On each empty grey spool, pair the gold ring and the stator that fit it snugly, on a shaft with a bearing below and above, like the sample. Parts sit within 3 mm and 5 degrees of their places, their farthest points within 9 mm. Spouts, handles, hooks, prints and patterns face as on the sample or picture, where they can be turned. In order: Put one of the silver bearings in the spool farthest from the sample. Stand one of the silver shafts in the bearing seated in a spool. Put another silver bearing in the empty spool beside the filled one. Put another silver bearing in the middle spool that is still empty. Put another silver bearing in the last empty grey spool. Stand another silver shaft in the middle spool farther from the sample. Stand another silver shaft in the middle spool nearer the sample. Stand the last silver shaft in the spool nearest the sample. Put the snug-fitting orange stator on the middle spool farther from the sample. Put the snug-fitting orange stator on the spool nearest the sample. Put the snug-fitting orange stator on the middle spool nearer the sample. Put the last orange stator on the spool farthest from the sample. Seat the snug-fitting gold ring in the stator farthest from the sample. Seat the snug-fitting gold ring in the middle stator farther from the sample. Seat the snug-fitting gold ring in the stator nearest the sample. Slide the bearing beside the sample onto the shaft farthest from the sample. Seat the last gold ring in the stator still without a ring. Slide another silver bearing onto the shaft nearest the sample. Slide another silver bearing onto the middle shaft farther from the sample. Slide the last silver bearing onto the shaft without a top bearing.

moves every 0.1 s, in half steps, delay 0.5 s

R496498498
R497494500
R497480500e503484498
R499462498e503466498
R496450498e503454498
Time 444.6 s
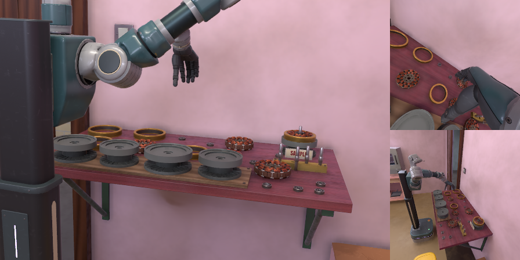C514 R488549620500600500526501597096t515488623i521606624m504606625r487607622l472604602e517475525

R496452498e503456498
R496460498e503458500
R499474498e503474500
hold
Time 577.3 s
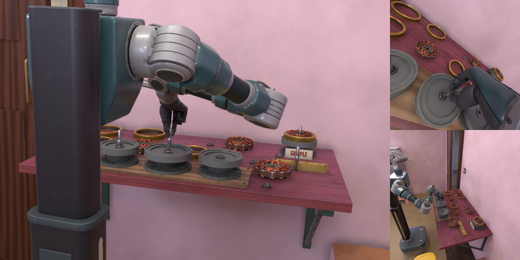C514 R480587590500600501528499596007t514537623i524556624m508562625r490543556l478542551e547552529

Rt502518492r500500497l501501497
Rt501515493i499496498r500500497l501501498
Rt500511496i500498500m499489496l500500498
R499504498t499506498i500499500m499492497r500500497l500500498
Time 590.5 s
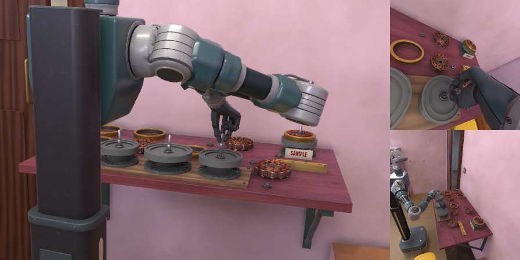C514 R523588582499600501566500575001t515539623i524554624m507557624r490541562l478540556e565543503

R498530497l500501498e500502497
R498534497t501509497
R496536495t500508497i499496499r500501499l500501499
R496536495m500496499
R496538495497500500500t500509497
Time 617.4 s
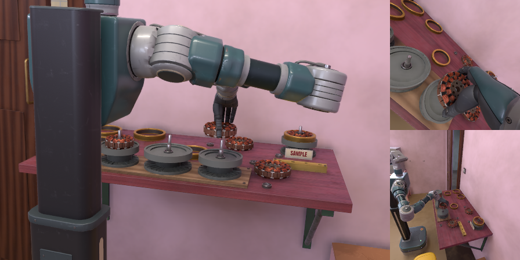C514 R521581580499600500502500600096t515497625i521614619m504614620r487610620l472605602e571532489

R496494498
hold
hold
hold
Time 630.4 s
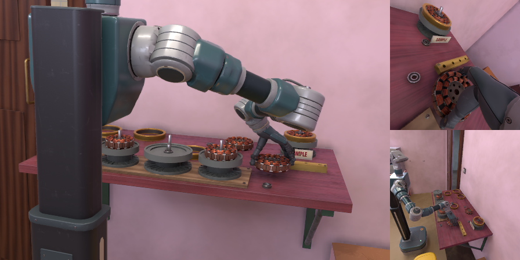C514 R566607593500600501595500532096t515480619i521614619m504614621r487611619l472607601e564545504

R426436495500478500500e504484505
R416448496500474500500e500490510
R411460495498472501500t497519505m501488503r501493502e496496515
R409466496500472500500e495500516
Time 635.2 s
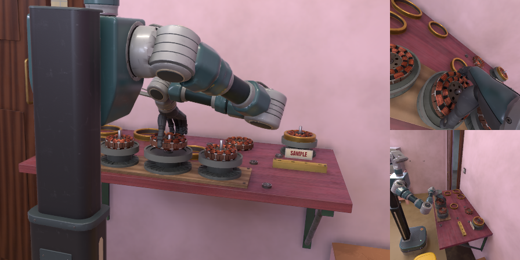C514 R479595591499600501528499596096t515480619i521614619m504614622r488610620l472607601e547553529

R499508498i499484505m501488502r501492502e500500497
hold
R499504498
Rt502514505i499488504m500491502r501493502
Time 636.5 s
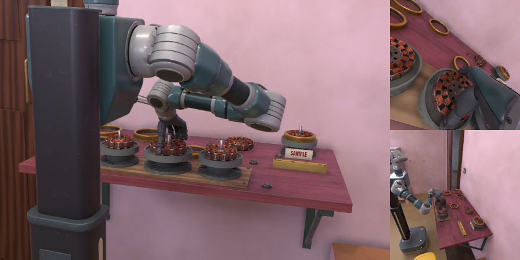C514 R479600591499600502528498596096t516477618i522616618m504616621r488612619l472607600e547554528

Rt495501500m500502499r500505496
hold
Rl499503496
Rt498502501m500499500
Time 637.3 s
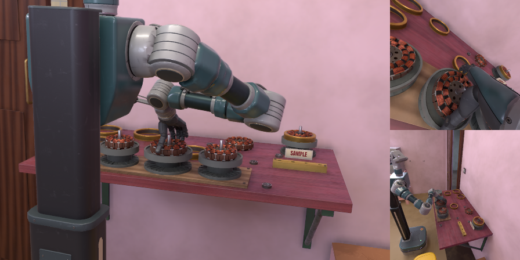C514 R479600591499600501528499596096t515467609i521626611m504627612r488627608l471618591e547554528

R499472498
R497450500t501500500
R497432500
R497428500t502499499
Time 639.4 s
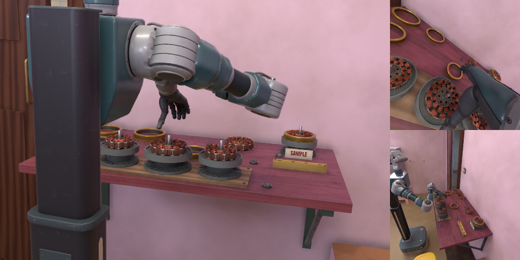C514 R479580591499600501528499596096t515468610i521626611m504626612r488627608l470622588e548546532

B540510562
B545511570
B546512572
B544512570
B539511563
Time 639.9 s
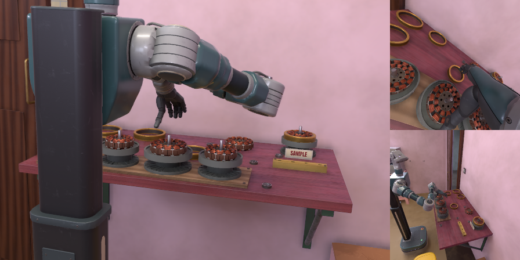C514 R473580597499600502523499597096t515468610i521626611m504626612r488627608l470622588e543546548

B532508552
B523505537
B512503519
hold
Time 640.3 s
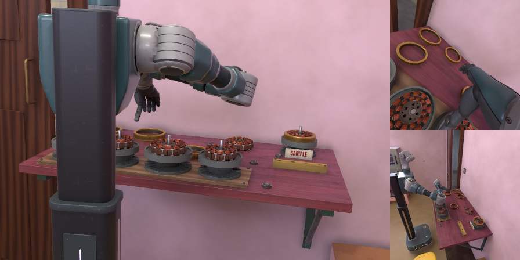C514 R448581620499600501503499600096t515468610i521626611m504626612r488627608l470622588e526546586

hold
hold
hold
hold
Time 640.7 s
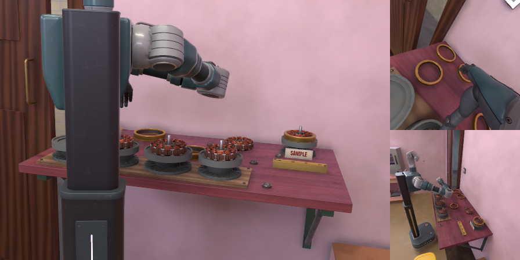C514 R428581632499600501489499599096t515468610i521626611m504626612r488627608l470622588e513546605

hold
hold
hold
R517490502500502500500
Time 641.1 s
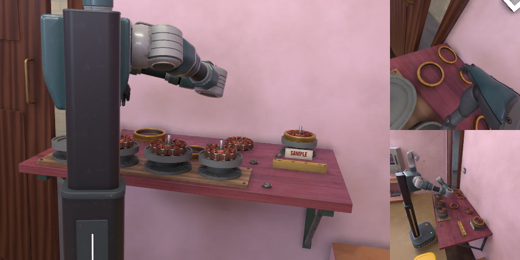C514 R428580631499600501489499599096t515468610i521626611m504626612r488627608l470622588e514546604

R538484511500504500500t500502502i500497502m500498502r500497502l501498502
R569492519500508500500m500499500
R589506525500510500500t500508505i500495503m500498501
R602516528500512500500t500501500i500499500m499500500
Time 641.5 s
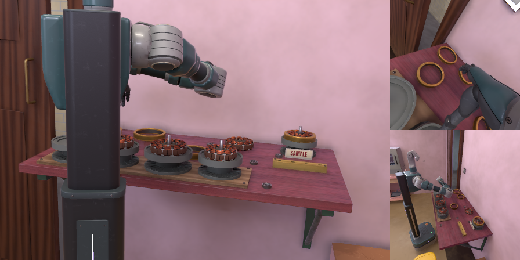C514 R428580632499600501489499599096t515468610i521626611m504626612r488627608l470622588e513546605

R603520529500512500500t500505503i500497502m500498502e579476445
R603522529500512500500t500497499i500502499m500500501
R603520531502514500500t500500501i500499500
R604520529500514498500t500497498i500502499
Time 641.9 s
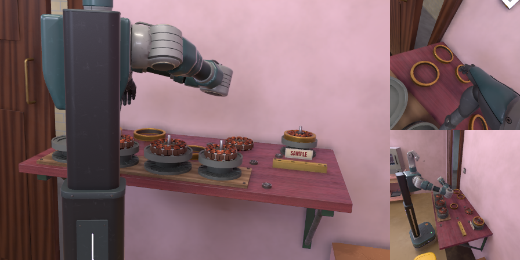C514 R438579635499600501493499600096t515470612i521623613m504624613r488624610l471620590e524544599

R604520529500512498500
R605520531500512500500t500498499
R603522529502512500500
R603520529502512500500
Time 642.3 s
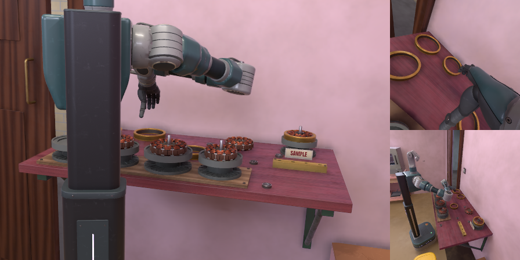C514 R459583642499600500501500600096t515473614i521622613m504624614r488624610l471620590e540539587

R603520529500512500500
R604520529500514500500e524474465
R604520529502514500500
R604518529501514498500
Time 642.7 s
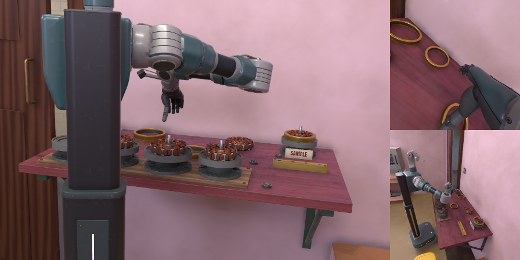C514 R481588648499600500510500599096t515470613i521623613m504624614r488624610l471620590e550535576

R603520529500512498500
R603520529500512500500
R603520529502512500500
R600518526502512500500
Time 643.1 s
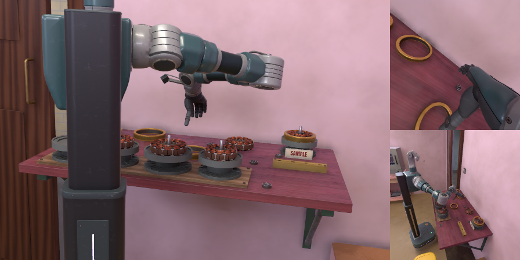C514 R502592655499600500519500598096t515470613i521623613m504624614r488624610l471620590e555531569

R591520524500512500500
R575520520500510500500
R556522517501506498500
R535520509501504498500
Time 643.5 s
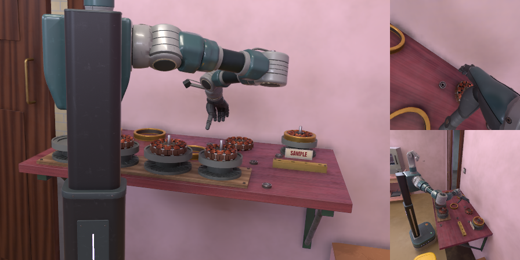C514 R524597662499600500528500596096t515470613i521623613m504624614r488624610l471620590e556529565

R519516503
hold
R500502498
hold
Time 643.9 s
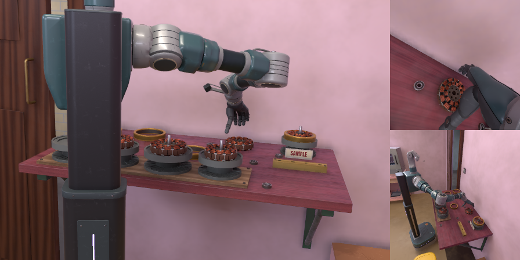C514 R542602667499600500535501594096t515470613i521623613m504624614r488624610l471620590e556531566

hold
hold
hold
hold
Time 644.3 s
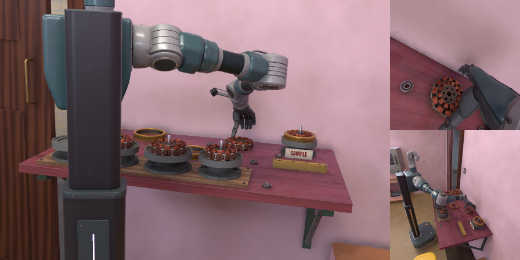C514 R546604668500600500536500593096t515470613i521623613m504624614r488624610l471620590e555532567

R499496496
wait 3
R497522497500502500500
R497548495
R497554495e491516513
R499540496t500503501i500497502m500497502r500498502l500499502
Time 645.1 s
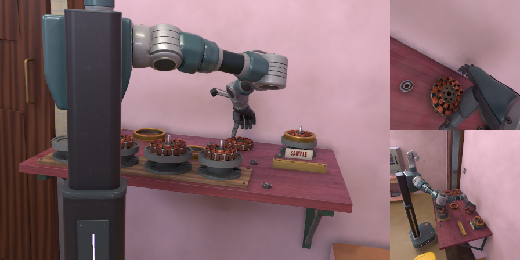C514 R546604668500600500536500593096t515470613i521623613m504624614r488624610l471620590e555532567

R498522499t500505503i500495504m500495504r500496504l501497503
R497514497i500495504m500495504r500495504l501496504
Ri500495504m500495504r500494504l500495505
R500500498i500494504m500495504r500494504l500495504
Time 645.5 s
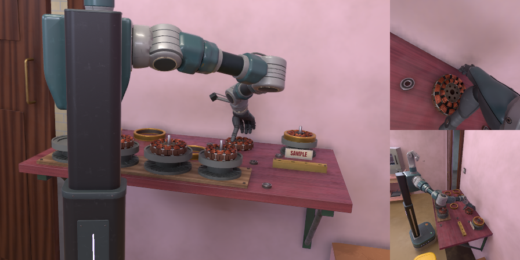C514 R546612668500600500537500593096t515470613i521623613m504624614r488624610l471620590e554534568

Rt500501501i500494504m500494504r500495503l500495504
R497500497t500502501i500499500m500494503r500495503l500495503
Rt500504502m500498500r500495503l500495504
Rt500505502r500495503l500495504
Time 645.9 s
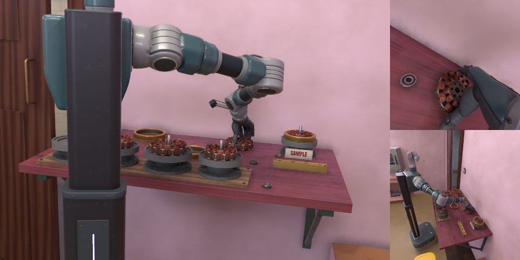C514 R546616668500600500537500593096t515475616i521618617m504619618r488619614l472615594e553535569

Rt500505503r500495503l500495503
Rr499500500l500495503
Rt500503502m500499500r500500499
Rt500505502r500500499l500500501
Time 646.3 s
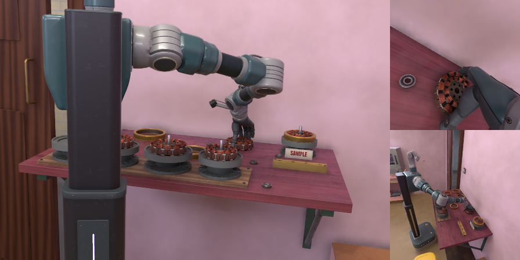C514 R546616668500600501537500593096t515477617i521616618m504615621r488612619l472608599e553535569

Rt500505502
Rt500504502m500499500l500499501
Rl500496502
Rt500500501r501500500l500499500
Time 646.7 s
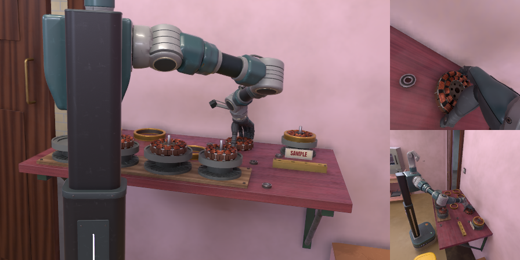C514 R546616668500600500537500593096t515482620i521617617m504616620r487612619l472603603e553535569

Rt500510502i500494503m500495501r500499500l500507495
Rt500524504i500488505m500492502r500497501l500509495
Rt501533503i500483505m500489502r500495502l500506497
Ri499483506
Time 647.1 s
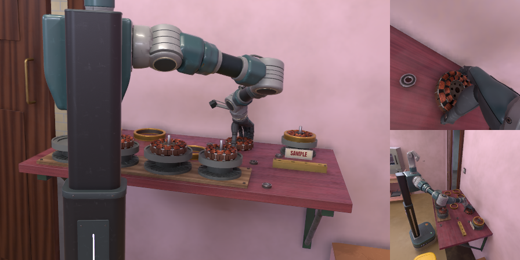C514 R546616668500600500537500593096t515485622i521617617m504616620r487612619l472600604e553535569

Rm500488503r501494502
hold
hold
R499494496t500528503
R499492496
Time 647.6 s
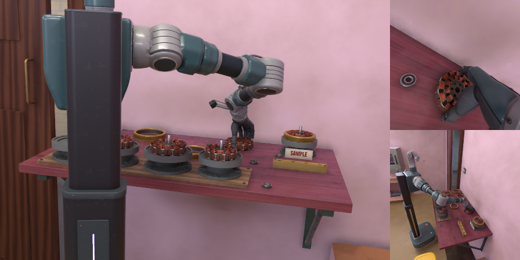C514 R546616668500600501537500593096t515491623i521615618m504616620r487612619l472608600e553535569

R498488499
R498484499
R498480499
R498474499
R495466497t498529503
R493460496
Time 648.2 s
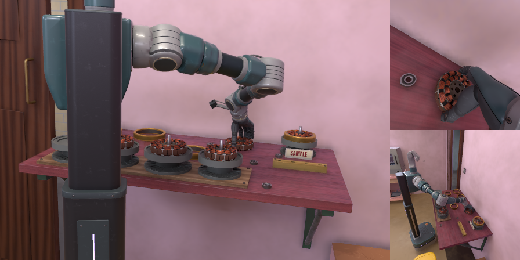C514 R546616668500600501537500593096t516490623i521615619m504615620r487611619l472608600e554535568

R484446494502498500500
R470440489502494500500
R448448482500488500500
R429464473500484500500
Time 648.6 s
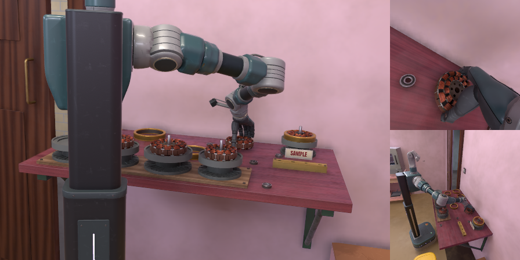C514 R546613668499600500537500593096t516490623i521615619m504615621r487611619l472608600e554534568

R416472470500482500500
R411476467500482500500
R409478466500482500500
R411478465500480500500
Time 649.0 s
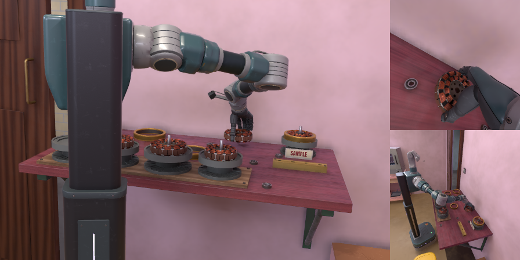C514 R542604666499600501534499594096t515490623i521615619m504615621r487611619l472608600e556530565

R411476465500480500500
R411478465500480500500
R408478464500482500500e493502514
R411478465500482500500t498530503i500486505m501489502e492502517
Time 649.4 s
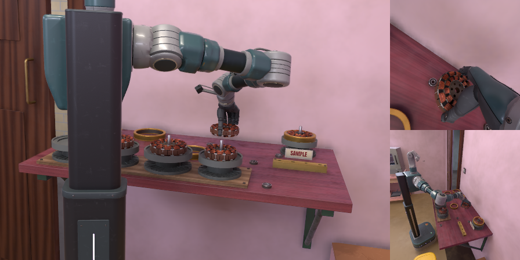C514 R525600660499600500522500597096t515490623i521615619m504615621r487611619l472608600e557529564

R411476465500480500500e488508519
R410478463500480500500e488512519
R410480461500480500500e486512524
R410478463500482500500e483512529
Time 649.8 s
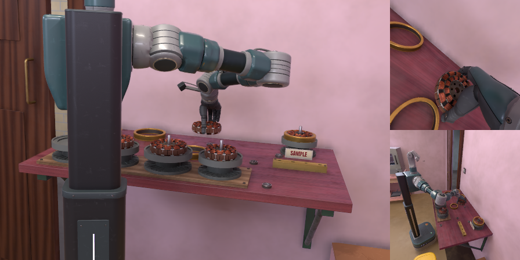C514 R507597653499600500509500600096t515490623i521615619m504615621r487611619l472608600e556530565

R412478463500482500500
R412476463500480500500
R411478461500480500500
R411478461500480500500
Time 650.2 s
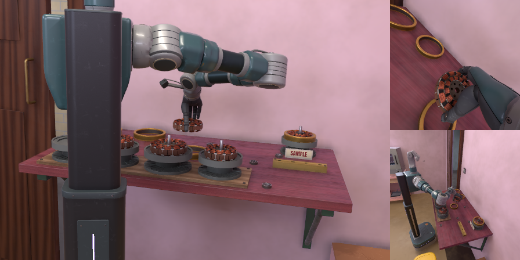C514 R489593646499600500495500600096t515490623i522615619m504615621r487611619l472608600e554532569

R411478461500482500500
R411478461500482500500t499530503i498486504e462518545
R410478461502480500500e457516548
R411478461502480500500e452518547
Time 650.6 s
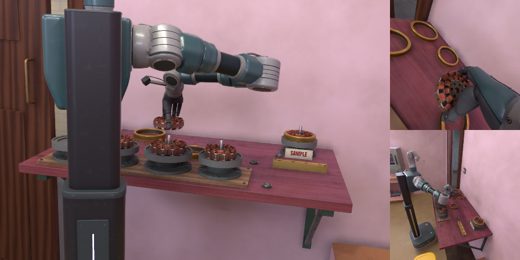C514 R471590639500600500482500598096t515490623i522615619m504615621r487611619l472608600e549536576

R411478459500480500500e448520546
R413478458500482500500e444518547
R412478456500480500500e436516547
R412480456500480500500e433514546
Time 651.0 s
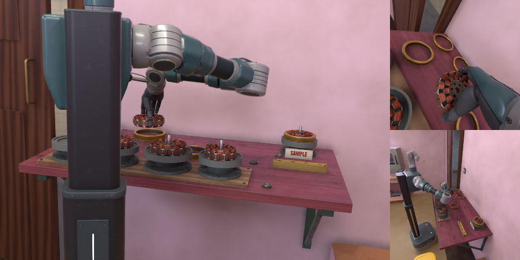C514 R454587631499600500469500595096t515490623i521615619m504615621r487611619l472608600e541541586

R413478458500480502500e428510543
R413480460500482502500e428508541
R420482461500482500500e426508535
R424484462500484500500e429506531
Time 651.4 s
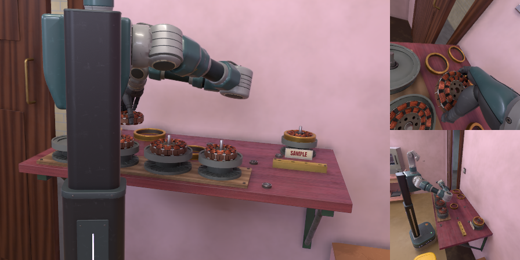C514 R436584623500600500456499590096t515490623i521614619m504615621r487611619l472608600e528545596

R433488464502486500500e436504525
R438490468502488500500e441502521
R447492472500488500500e450504515
R455494478500490502500e461504510
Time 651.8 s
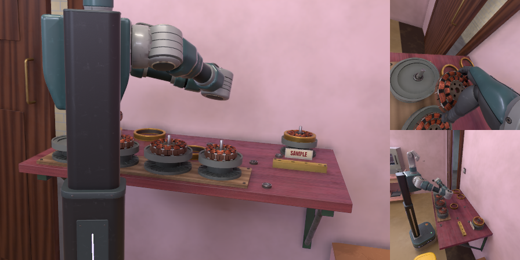C514 R419581615499600500444499583096t515490623i521614618m504615621r487611619l472608600e513548604

R466500482500492502500e470504506
R473504484500494500500e478504504
R482504488e484504502
R488502493502498500500e492502502
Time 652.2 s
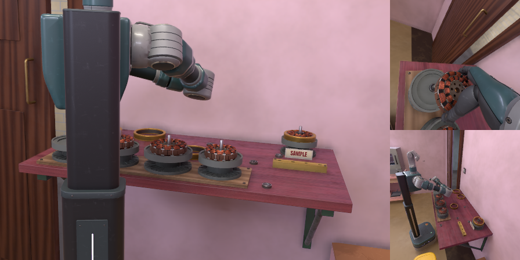C514 R405580608500600500436499577096t515490623i521614618m504615621r487611619l472608600e500549608

Re496500501
hold
hold
hold
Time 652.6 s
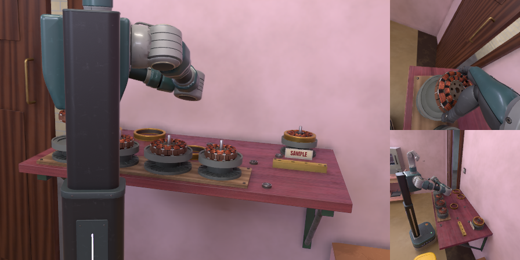C514 R399581605499600500432500573096t515490623i521614618m504615621r487611619l472608600e495550609

hold
R500506502
R504518507
R503520505t500530503i499487504r501494502
R500512500
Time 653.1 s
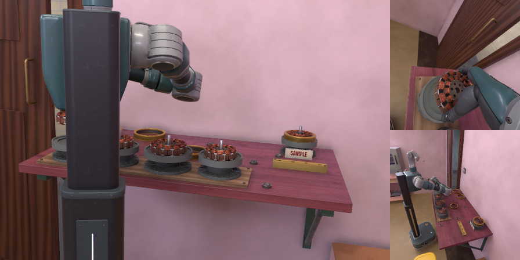C514 R398582605499600500432499573096t515490623i521614618m504615621r487611619l472608600e494551609

R497508497
R498506499
R500502498
hold
hold
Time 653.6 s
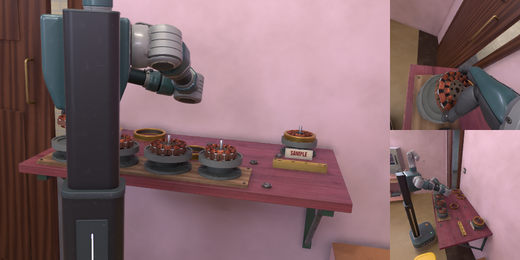C514 R399586606499600500432499573096t515490623i521614618m504615621r487611619l472608600e496553608

hold
R495506495
R494518493
R496524493
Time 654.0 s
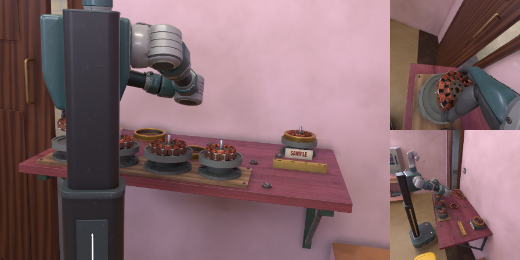C514 R399588606499600500432499573096t516490623i521614618m504615621r487610620l472608600e496554607

R497518497
R498516499
R498516499e503504497
R500516498e506502499
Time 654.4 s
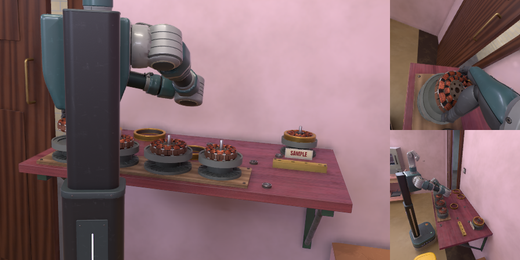C514 R398590606499600500432499573096t516490623i521614618m504615621r487610620l472608600e496555607

R500516498e505504497
R500518498e505508495
R499522496e502510493
R499514496e503506495
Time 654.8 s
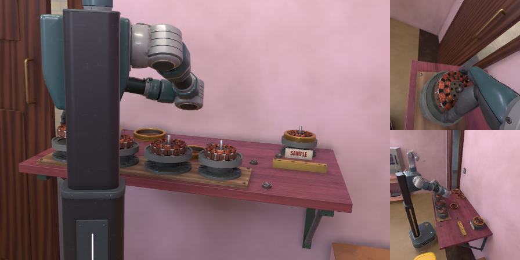C514 R398595606499600500432499573096t516490623i521614618m504615621r487610620l472608600e497557605

Rt498530502i499488504r502494502e502502500
hold
hold
R500504498t498522503i499491504m500491502r501495502
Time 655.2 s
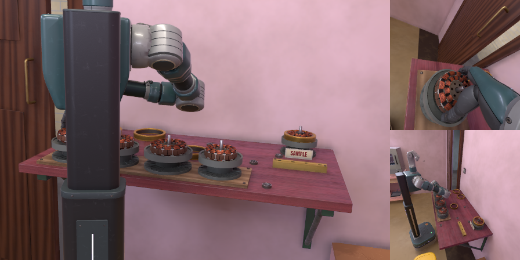C514 R398599606499600501432499573096t516490623i521614618m504615621r487611620l472608600e497558604

Rt499507502i500497502m500497501r500498501
Rt500499500i500500499m500501500r500501500
Rt500498499i500501499m500501499r500501499l500501499
Rt500498498i500501498m500502498r500502498l500502498
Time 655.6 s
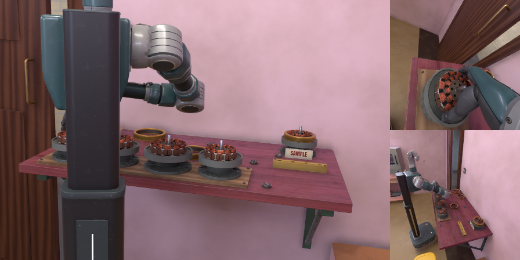C514 R398599606499600500432499573096t515490622i521615618m504615621r487611620l472608600e497559604

Rt500497498i500502498m500502498r500502498l500504497
Rt500493497i499506495m500505495r500507495l500506495
Rt501483492i500508495m500505496r500508495l500510492
Rt503480490i500506497m500503498r500507495
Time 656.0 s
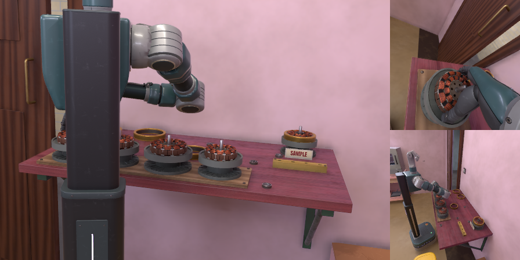C514 R398600606499600501432499573096t515489622i521616617m504616620r487612619l472607600e497559604

Rt500477486i500501500
Rt497477484i500498502l499504496
Rt498487490i500497503
Rt499502502i500498502
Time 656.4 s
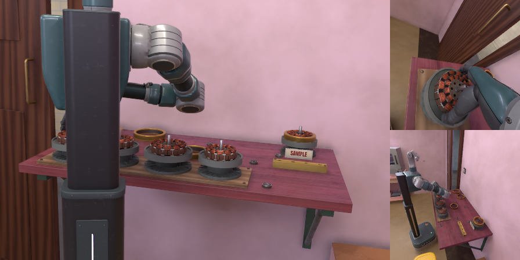C514 R398600606499600501432499573096t516488621i521622613m504621616r487618615l473611597e497559604

Rt501505506
Rt501506505i500499500
R497496497
R497484497
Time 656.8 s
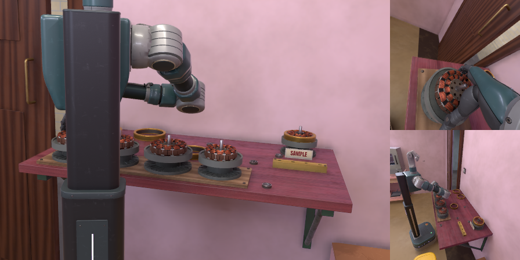C514 R398600606499600501432499573096t514466607i521623613m504622616r487622612l472617592e497559604

R498468499t500501501
R500452498
R500442498
R497444497l500501499e494470518
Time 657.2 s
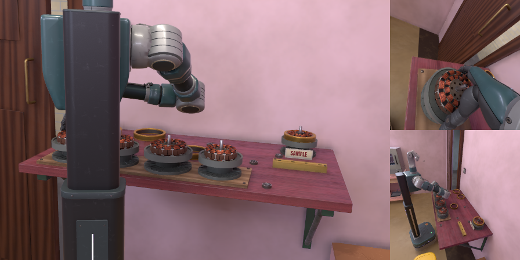C514 R398600606499600501432499573096t515471613i521621614m504622616r487622612l472617592e497559604

R498454499
R498468499
R498480499
R499490496
